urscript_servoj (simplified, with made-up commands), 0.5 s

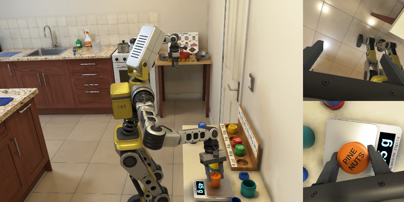R joints 96 93 -111 115 -116 83 -71, 327 -505 79, 4 -35 -94, -99 -12 0, 53. L joints 0 123 19 107 127 -96 25, 333 362 351, 0 0 -100, 0 -100 0, 110. Torso joints 416. Base. Camera -52 -1447 920, 10 91 -41, 99 -14 -6
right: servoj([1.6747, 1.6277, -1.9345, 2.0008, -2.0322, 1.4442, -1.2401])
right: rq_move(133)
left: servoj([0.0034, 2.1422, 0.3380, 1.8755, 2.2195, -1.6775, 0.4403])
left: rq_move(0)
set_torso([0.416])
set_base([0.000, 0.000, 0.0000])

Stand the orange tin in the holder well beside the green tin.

right: servoj([1.7556, 1.4128, -1.9652, 1.9371, -1.9760, 1.4230, -1.3714])
right: rq_move(156)
left: servoj([0.0030, 2.1365, 0.3393, 1.8793, 2.2149, -1.6780, 0.4437])
set_torso([0.418])
set_base([0.000, 0.000, 0.0004])
